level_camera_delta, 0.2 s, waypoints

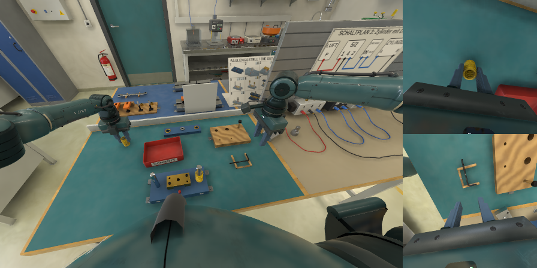R 220 370 347, 0 100 0, -18 0 98, 38. L -378 485 446, 0 100 1, 98 0 18, 28. Base. Head -10 45. Camera 520, 0 71 71, 100 0 0

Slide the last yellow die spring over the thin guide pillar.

R500500500500500500500 L512474487500500500472 B500500500
